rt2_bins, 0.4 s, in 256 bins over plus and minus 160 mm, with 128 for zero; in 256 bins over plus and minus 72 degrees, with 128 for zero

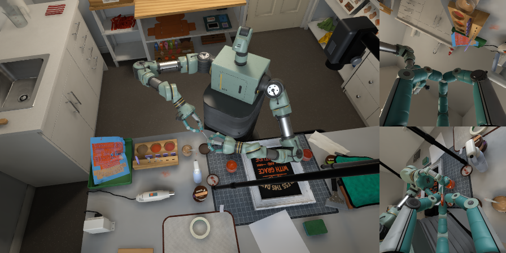R 423 -28 279, 17 79 -59, -8 -58 -81, 10, tips 0 -13 147, 12 7 147, -11 6 147. L 445 30 227, 21 -97 -13, 52 22 -83, 5, tips 0 9 130, 11 -4 130, -10 -5 131. Base. Camera 945 308 1280, -43 -33 -84, -52 85 -7

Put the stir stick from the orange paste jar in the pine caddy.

0 128 128 128 128 128 128 255 128 134 128 122 125 128 133 125 127 128 128 128 128 128 128 255 128 128 128 129 129 129 127 129 129 128 128 128
